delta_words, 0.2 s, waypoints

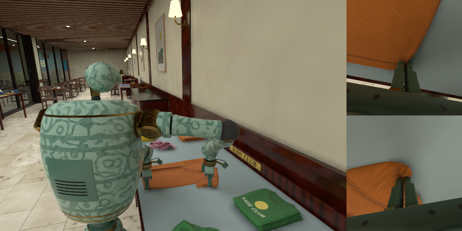R 188 644 1019, 0 100 -1, -24 0 -97, 5. L -164 644 1005, 0 100 0, 27 0 -96, 4. Base. Camera 659, -1 23 97, 100 3 0

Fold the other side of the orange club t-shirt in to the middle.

R left 1 up 19 away 6 ccw 2 open 1 L left 1 up 6 away 4 tipnear 2 close 4 B500500500
